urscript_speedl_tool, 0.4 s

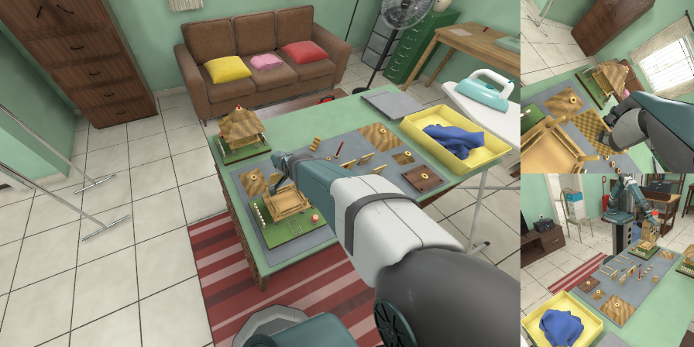R 78 580 419, 19 97 15, -41 -6 91, 1, tips 15 38 124, 22 54 126, 4 54 125. Base. Head 72 54. Camera 803, 0 81 58, 100 0 0

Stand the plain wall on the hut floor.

speedl(in_tool([0.004, -0.001, 0.014, 0.00, 0.00, 0.00]), a=5)
rq_move(255)
set_thumb([0.000, 0.000, 0.000])
set_index([0.000, 0.000, 0.000])
set_middle([0.000, 0.000, 0.000])
set_base([0.000, 0.000, 0.000])
set_head([0.00, 0.00])
